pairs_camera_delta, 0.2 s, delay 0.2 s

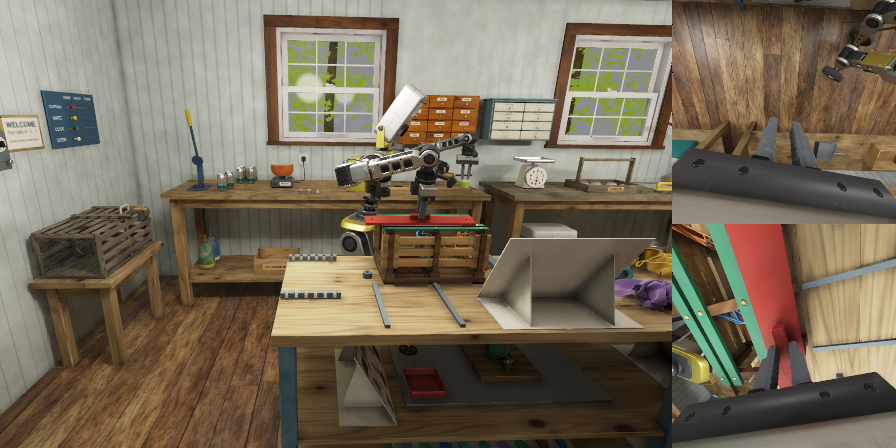R 292 -35 1261, -2 87 49, 3 49 -87, 15. L 711 -257 2009, -1 96 28, -99 -6 14, 19. Base. Camera 1403, 1 -96 -28

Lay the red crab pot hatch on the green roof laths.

R: position x=+50 y=-35 z=+86 rotation rx=-9.9 ry=-0.9 rz=-0.5 grip=-15 | L: position x=+0 y=+0 z=+0 | base forward=+0 left=+0 turn_left=+0.0
